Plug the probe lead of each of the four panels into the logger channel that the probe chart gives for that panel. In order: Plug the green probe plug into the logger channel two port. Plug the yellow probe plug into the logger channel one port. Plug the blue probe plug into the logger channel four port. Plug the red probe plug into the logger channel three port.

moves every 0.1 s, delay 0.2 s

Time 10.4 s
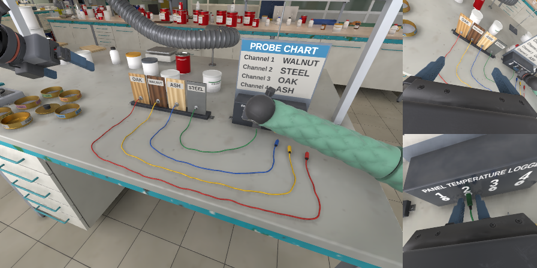C536 R559605415527563572594500465027e648592307 L417543376524559577597478487110e321594290

R521493464499499501500
R527498461e528497471
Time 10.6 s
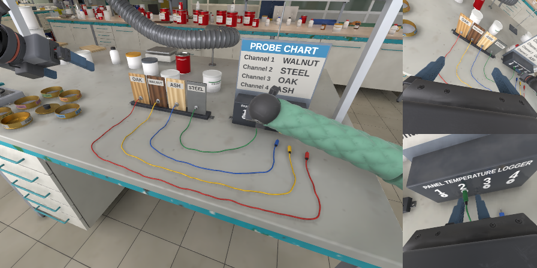C536 R561603410526564572594500466027e651591305 L417543376524559577597478487110e322594290

R530502460499499500500
R530504462499499500503
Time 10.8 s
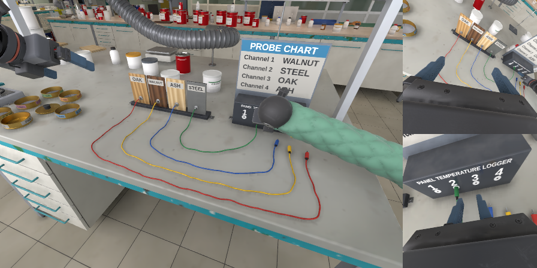C536 R566602402525565572594500467031e656591300 L417543376524559577597478487110e321594291

R526504465499499500500
R521502472499499500500
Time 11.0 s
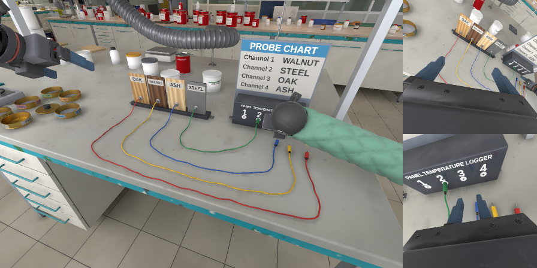C536 R572602394525565572595500468034e663589292 L417542376524559577597478487110e321594291

R516502479
R510501487
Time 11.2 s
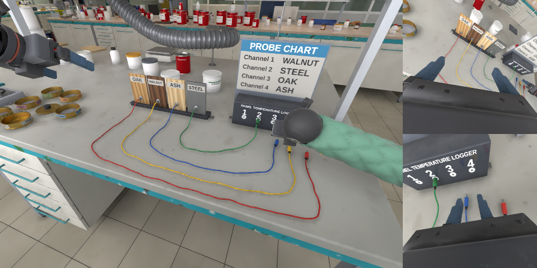C536 R577603387524565572595500468034e669590284 L417542377524559577597478487110e321594291

R506500493
R503499496
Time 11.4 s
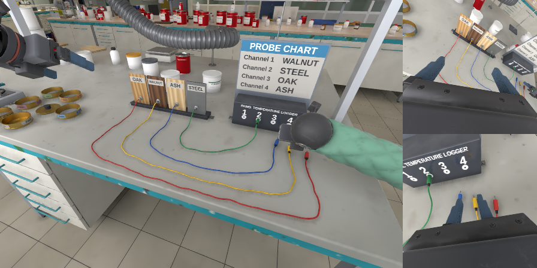C536 R580604383524566572595500469034e672590279 L417542377524559577597478487110e321594291

hold
hold
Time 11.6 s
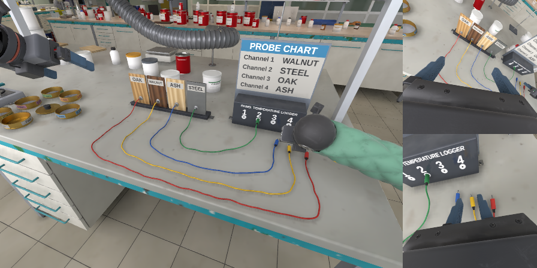C536 R581604382524566572595500469034e673590277 L417543377524559577597478487110e321594291

hold
R501502501
R502508503500500500497
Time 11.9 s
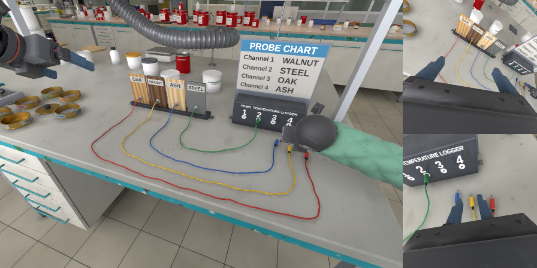C536 R581604382524566571595500469034e673590277 L417543377524559577597478487110e321594291

R503515506
R503519507500500501494e499507499
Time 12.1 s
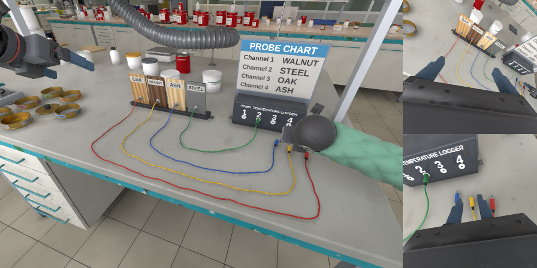C536 R582606383524566571595500469033e673591277 L417543377524559577597478487110e321594291

R503520505
R502515502
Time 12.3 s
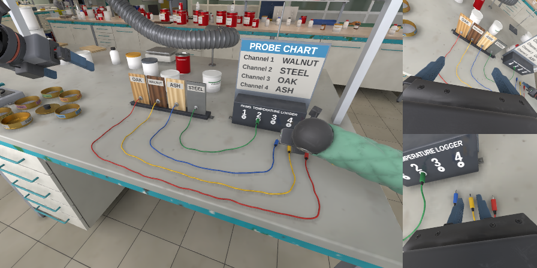C536 R582609384524566571595500469026e673592277 L417543377524559577597478487110e321594291

R501512500
R500508499
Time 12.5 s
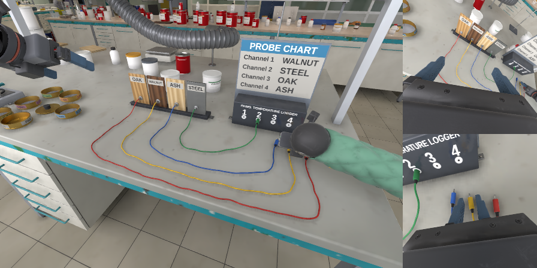C536 R582614386523566571595500468027e673593276 L417543377524559577597479487110e321594291

R500504499
R501501499500500500497
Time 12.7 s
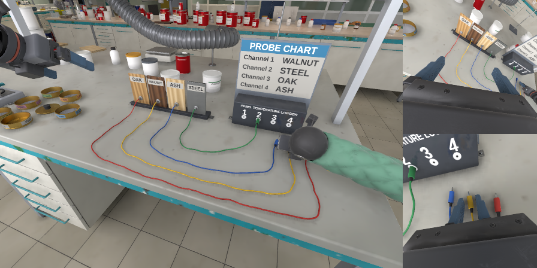C536 R582616386523566571595500469027e673594276 L417543377524559577597478487110e321594291

hold
hold
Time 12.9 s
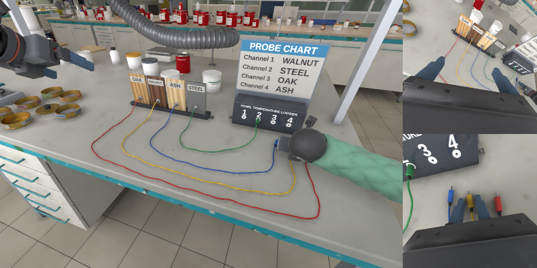C536 R582617386523566571595500469027e672595275 L417543377524559577597478487110e321594291

R500498499501500500474
hold
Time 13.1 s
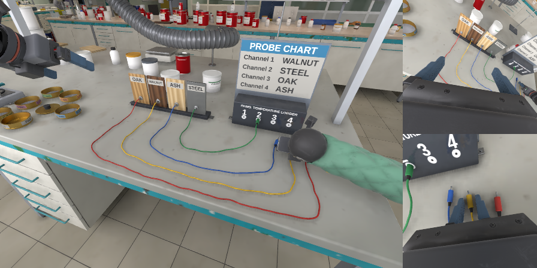C536 R582617386523566571595500469024e673595275 L417543377524559577597478487110e321594291

hold
hold
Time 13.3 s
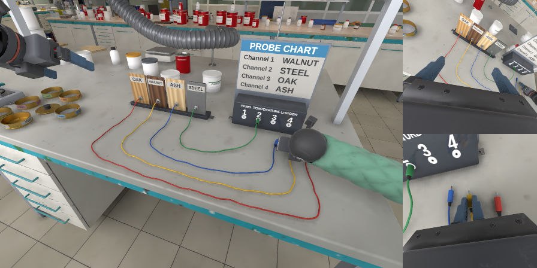C536 R582617386523566572595500469012e673595275 L417543377524559577597478487110e321594291

hold
R501490499
R499482500
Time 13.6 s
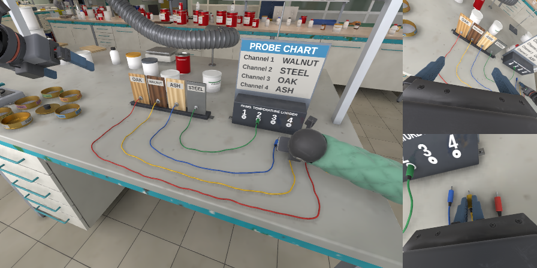C536 R582617386523566572595500469011e673595275 L417543377524559577597478487110e321594291

R494475502
R488473505
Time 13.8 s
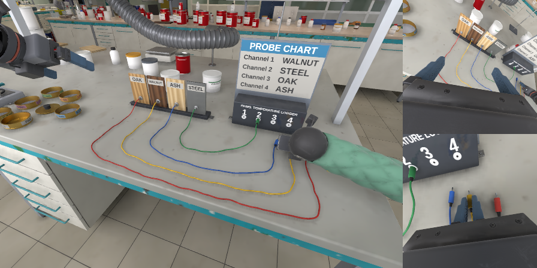C536 R582615386523566572595500469011e673595275 L417543377524559577597479487110e321594291

R478474511500501499500e483491532
R469478516e475493540
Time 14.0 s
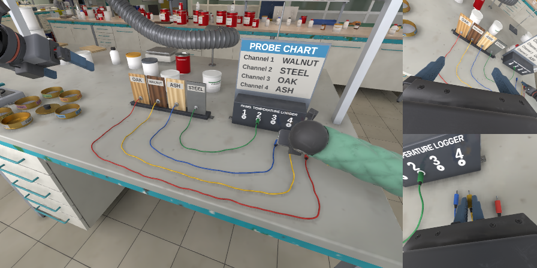C536 R580608387523566572595501469011e671592280 L417542377524559577597479487110e321594291

R461485520501501500500e467498544
R456491523e462502545
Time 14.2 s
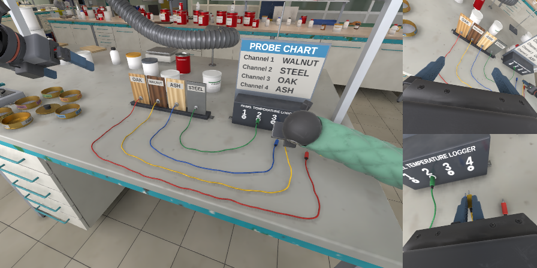C536 R575604390524566571595500468011e669591284 L417542377524559577597479487110e321594291

R454496524501501500500e459504544
R454499523501501500500e461492542
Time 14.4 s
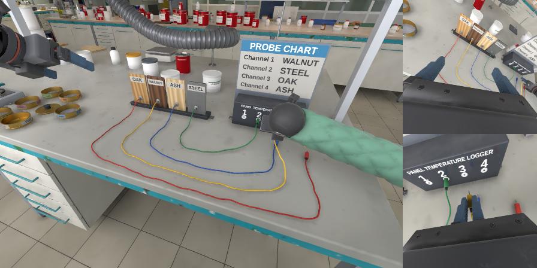C536 R566602395525565571594500467011e662590293 L417543377524559577597478487110e321594291

R459501523501501500500e466481538
R466501523e469487531
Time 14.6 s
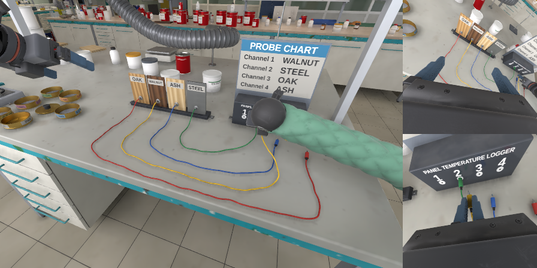C536 R553602401526565571594500466011e650589306 L417543376524559577597479487110e321594290

R477505521e474500521
R486507519e480504514
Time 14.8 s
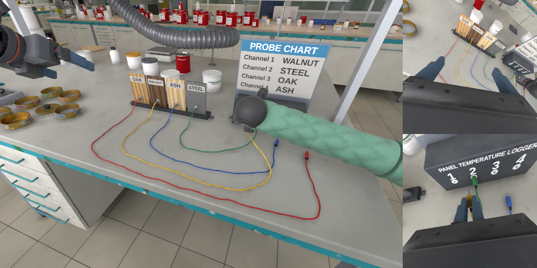C536 R547602406526565572594500466011e647586311 L417543376524559577597479487110e322594290

R495508517
R501507515501500500500
